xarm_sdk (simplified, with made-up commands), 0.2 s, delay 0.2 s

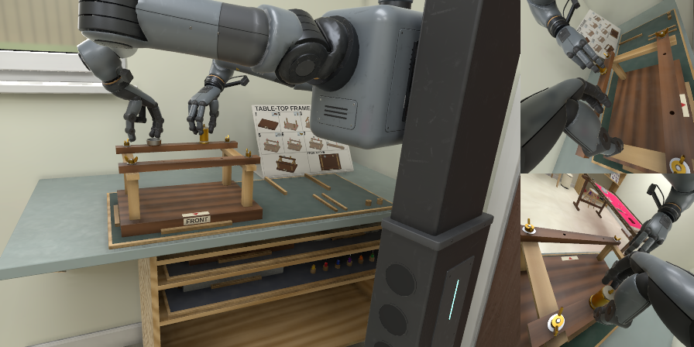R 568 137 227, -5 7 -100, -38 92 9, 42, tips 16 18 123, 26 76 125, 6 76 124, -13 40 66. L 518 343 237, -1 1 -100, -36 93 1, 58, tips 17 -10 123, 27 -84 125, 6 -84 125, -13 -40 67. Base. Camera -419 670 432, 76 -58 -29, -60 -80 4
right.set_servo_cartesian([568.0, 136.7, 226.6, 175.1, -1.3, -157.3])
right.set_gripper_position(371)
right.move_thumb(16.4, 17.6, 123.3)
right.move_index(26.2, 75.8, 124.6)
right.move_middle(5.6, 76.0, 124.5)
right.move_ring(-13.1, 40.3, 66.2)
left.set_servo_cartesian([518.0, 343.4, 237.2, 179.5, -0.2, -158.6])
left.set_gripper_position(513)
left.move_thumb(17.1, -9.7, 123.4)
left.move_index(26.9, -84.0, 124.5)
left.move_middle(5.6, -84.1, 124.7)
left.move_ring(-13.1, -40.1, 66.6)
base.move(0.0, 0.0, 0.0)

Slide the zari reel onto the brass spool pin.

right.set_servo_cartesian([564.1, 95.4, 281.5, 175.7, -1.2, -162.6])
right.set_gripper_position(694)
right.move_thumb(16.4, -1.6, 123.4)
right.move_index(27.7, 94.4, 124.7)
right.move_middle(5.6, 95.2, 124.6)
right.move_ring(-13.3, 40.4, 66.2)
left.set_servo_cartesian([518.4, 320.0, 305.1, 179.5, -0.2, -158.6])
left.set_gripper_position(705)
left.move_thumb(17.1, 1.3, 123.4)
left.move_index(28.0, -95.0, 124.5)
left.move_middle(5.6, -95.1, 124.7)
left.move_ring(-13.4, -40.8, 65.9)
